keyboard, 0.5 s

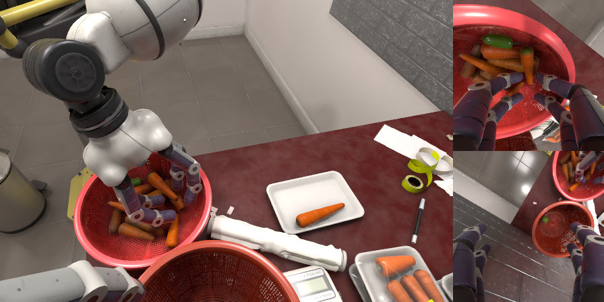R -144 306 -35, 0 100 0, 66 0 75, 202, tips 30 -117 235, 29 116 235, -29 116 235, -29 -116 235. L -105 543 319, 35 93 -6, 74 -24 63, 28, tips 29 27 234, 29 -26 234, -29 -27 234, -29 27 234. Camera 1353, 2 76 65, 100 -3 0

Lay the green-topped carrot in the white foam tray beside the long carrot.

L> f1 x8 thumb 0 -4 0 index 0 4 0 middle 0 4 0 ring 0 -5 0
